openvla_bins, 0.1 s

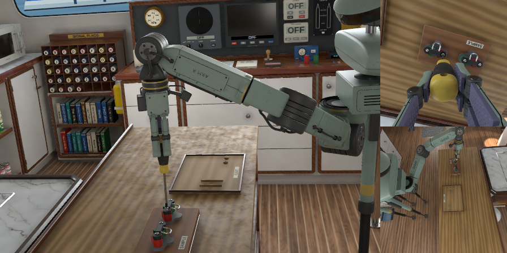R -73 50 1263, 7 95 31, 12 30 -94, 31. Base. Camera 685, -7 -95 -31

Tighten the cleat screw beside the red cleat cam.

128 126 127 126 108 121 0 128 128 128
